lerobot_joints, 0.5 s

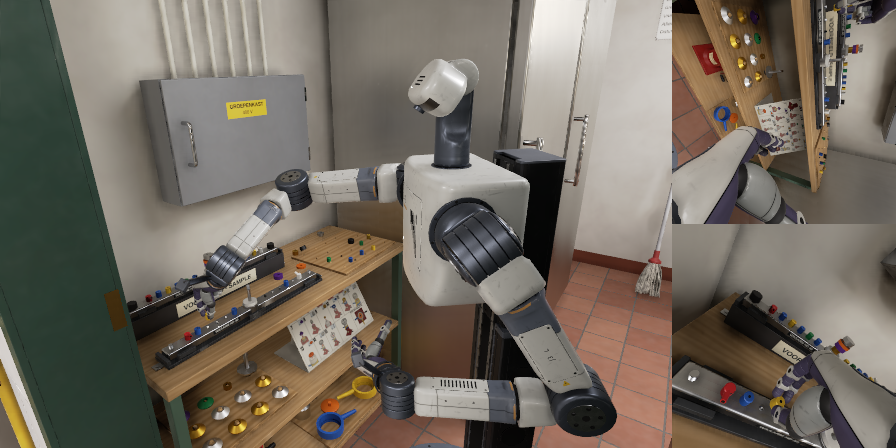R joints 86 20 -107 81 -131 91 -61, 647 -158 79, 7 -10 -99, 63 -77 12, 8, tips 14 34 124, 23 56 125, 6 57 125, -10 43 56, -22 41 51. L joints -36 7 -14 122 77 -64 45, 216 -46 53, -29 -92 26, -64 38 66, 96, tips 15 12 123, 21 -106 124, 4 -106 125, -13 -107 122, -28 -104 102. Torso joints 692. Base. Camera 330 808 662, -4 -94 -34, -100 6 -4
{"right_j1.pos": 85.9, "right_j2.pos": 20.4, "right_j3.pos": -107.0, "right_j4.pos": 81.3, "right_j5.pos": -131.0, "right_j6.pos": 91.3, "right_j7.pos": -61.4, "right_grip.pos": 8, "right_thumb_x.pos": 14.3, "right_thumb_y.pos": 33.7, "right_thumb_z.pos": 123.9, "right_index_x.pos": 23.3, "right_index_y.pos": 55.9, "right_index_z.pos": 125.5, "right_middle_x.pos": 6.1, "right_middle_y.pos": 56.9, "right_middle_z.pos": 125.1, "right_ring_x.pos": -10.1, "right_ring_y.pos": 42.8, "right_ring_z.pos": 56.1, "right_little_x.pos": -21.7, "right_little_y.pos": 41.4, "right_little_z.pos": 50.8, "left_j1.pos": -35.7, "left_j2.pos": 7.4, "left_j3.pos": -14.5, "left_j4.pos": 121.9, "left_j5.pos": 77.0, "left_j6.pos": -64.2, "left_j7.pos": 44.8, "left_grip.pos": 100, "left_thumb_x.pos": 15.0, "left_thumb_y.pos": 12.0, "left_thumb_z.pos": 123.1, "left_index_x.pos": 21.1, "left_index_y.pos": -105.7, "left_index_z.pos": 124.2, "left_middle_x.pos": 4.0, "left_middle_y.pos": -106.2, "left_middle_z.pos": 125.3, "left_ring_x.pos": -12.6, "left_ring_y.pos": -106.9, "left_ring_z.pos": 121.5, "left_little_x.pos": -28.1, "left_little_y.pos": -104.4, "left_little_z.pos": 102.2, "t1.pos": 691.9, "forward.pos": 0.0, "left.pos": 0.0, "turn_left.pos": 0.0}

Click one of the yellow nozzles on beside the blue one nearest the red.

{"right_j1.pos": 85.5, "right_j2.pos": 19.0, "right_j3.pos": -106.9, "right_j4.pos": 79.2, "right_j5.pos": -131.1, "right_j6.pos": 90.5, "right_j7.pos": -62.0, "right_grip.pos": 0, "right_thumb_x.pos": 16.1, "right_thumb_y.pos": 47.2, "right_thumb_z.pos": 119.9, "right_index_x.pos": 21.6, "right_index_y.pos": 47.5, "right_index_z.pos": 122.4, "right_middle_x.pos": 5.8, "right_middle_y.pos": 52.4, "right_middle_z.pos": 123.1, "right_ring_x.pos": -10.2, "right_ring_y.pos": 43.1, "right_ring_z.pos": 55.9, "right_little_x.pos": -21.3, "right_little_y.pos": 41.4, "right_little_z.pos": 50.7, "left_j1.pos": -35.7, "left_j2.pos": 7.4, "left_j3.pos": -14.4, "left_j4.pos": 121.9, "left_j5.pos": 77.0, "left_j6.pos": -64.2, "left_j7.pos": 44.8, "left_grip.pos": 100, "left_thumb_x.pos": 15.0, "left_thumb_y.pos": 11.9, "left_thumb_z.pos": 123.1, "left_index_x.pos": 21.1, "left_index_y.pos": -105.6, "left_index_z.pos": 124.2, "left_middle_x.pos": 4.0, "left_middle_y.pos": -106.2, "left_middle_z.pos": 125.3, "left_ring_x.pos": -12.6, "left_ring_y.pos": -106.9, "left_ring_z.pos": 121.5, "left_little_x.pos": -28.2, "left_little_y.pos": -104.4, "left_little_z.pos": 102.2, "t1.pos": 691.9, "forward.pos": -0.1, "left.pos": 0.0, "turn_left.pos": 0.0}
